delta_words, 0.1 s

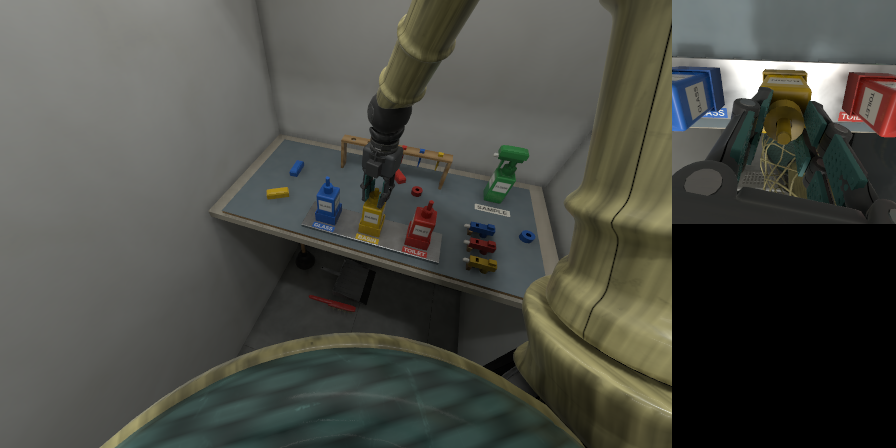R 109 483 516, 0 100 0, 82 0 -57, 34. Camera 642, 0 76 65, 100 0 0

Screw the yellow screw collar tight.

R right 1 down 2 cw 28 close 8
